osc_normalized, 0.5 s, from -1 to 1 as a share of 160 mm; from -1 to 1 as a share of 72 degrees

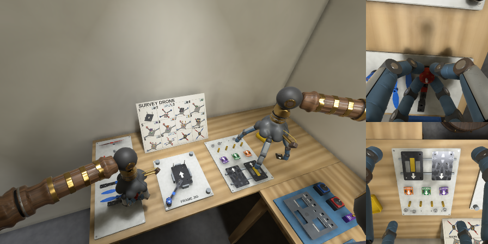R 474 -380 231, 0 0 -100, 71 71 0, 195, tips 0 -110 179, 109 0 179, 0 109 179, -109 0 179. L 513 213 51, 0 0 -100, -65 -76 0, 22, tips 0 20 177, 21 0 178, 0 -21 178, -20 0 178. Base. Camera 116 170 852, 68 -28 -68, -33 -94 6

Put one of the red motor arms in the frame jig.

[0.002, -0.007, -0.003, 0.000, 0.000, 0.000, -1.00, 0.000, 0.000, 0.000, 0.000, 0.000, 0.000, 0.000, 0.000, 0.000, 0.000, 0.000, 0.000, -0.119, -0.748, 0.228, 0.004, -0.006, -0.195, 0.93, 0.000, 0.000, 0.000, 0.000, 0.000, 0.000, 0.000, 0.000, 0.000, 0.000, 0.000, 0.000, 0.000, 0.000, 0.000]
